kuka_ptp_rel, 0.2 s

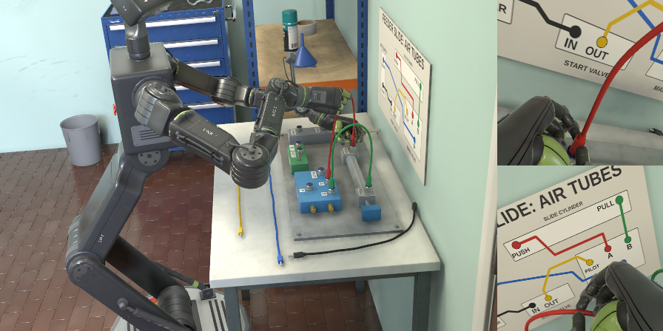R joints 62 50 -59 122 17 -70 130, 571 -147 1099, 63 61 -49, 74 -67 11, 0, tips 18 36 107, 19 52 108, 7 45 63, -11 43 56, -22 42 51. L joints 54 16 -61 62 73 -22 45, 645 -50 893, 3 -85 -52, -100 -2 -3, 0, tips 20 -36 104, 19 -57 107, 7 -45 63, -10 -43 56, -22 -42 51. Torso joints 425. Base. Camera 4 -1824 1802, 15 88 -46, 98 -20 -8

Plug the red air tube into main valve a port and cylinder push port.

R: PTP_REL {A1 0.02, A2 -0.05, A3 -0.01, A4 -0.16, A5 0.04, A6 0.09, A7 -0.05}
L: PTP_REL {A1 -0.17, A2 -0.40, A3 0.06, A4 -0.89, A5 1.05, A6 0.28, A7 -1.43}
L: SET_thumb({thumb_x -0.3, thumb_y -0.6, thumb_z -0.9})
L: SET_index({index_x -0.3, index_y -0.3, index_z 1.1})
